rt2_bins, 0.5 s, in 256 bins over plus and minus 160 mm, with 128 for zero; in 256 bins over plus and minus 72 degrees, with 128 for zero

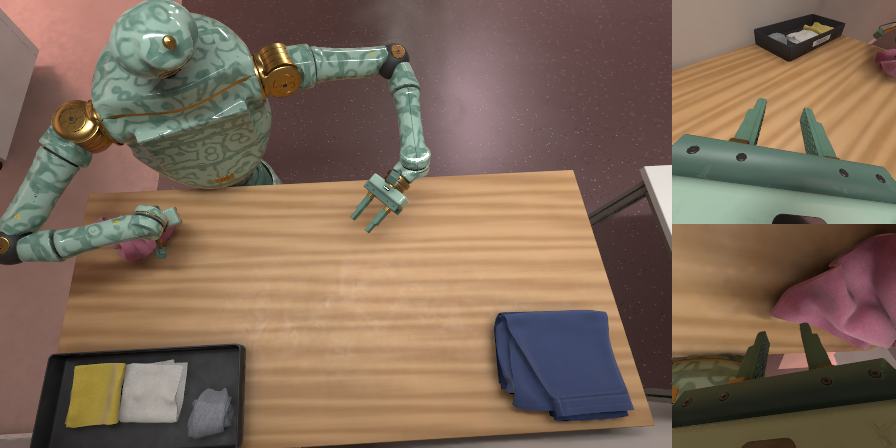R 227 -206 54, -42 -9 -90, 10 -99 5, 40. L 478 321 180, 40 -85 -35, -92 -37 -16, 44. Base. Camera 798 130 1108, -34 13 -93, 35 94 0

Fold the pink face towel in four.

0 121 128 113 128 128 129 163 128 128 128 128 128 128 154 128 128 128
